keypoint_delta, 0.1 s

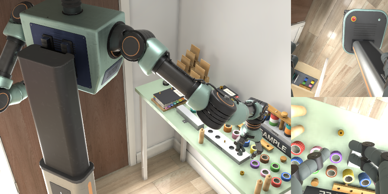R 405 1075 1086, 0 100 0, -77 0 64, 28, tips 0 -23 145, 12 22 146, -12 22 146. L -422 1067 1338, -1 100 0, 87 1 -50, 126, tips 0 75 145, 12 -74 147, -12 -74 147. Base. Camera 1206, -1 58 81, 100 2 0

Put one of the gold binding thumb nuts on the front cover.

R500500502503499496496499502t500500500i500500500m500501500 L499501502501499499501499499 B500500500
